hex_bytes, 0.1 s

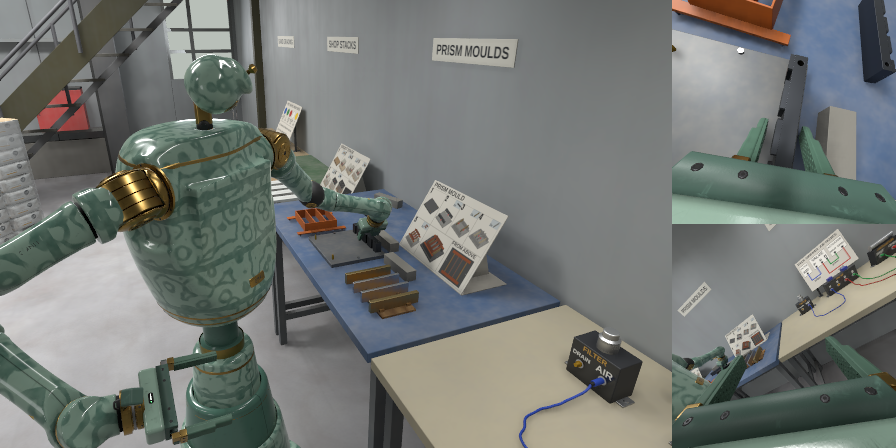R -209 568 612, 90 6 44, 38 39 -84, 110. L 122 771 1691, -22 80 55, 93 0 38, 44. Base. Camera 807, 0 39 92, 100 0 0

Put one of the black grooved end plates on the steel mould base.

8008008008008008000007FE8007F580080080099C800800800
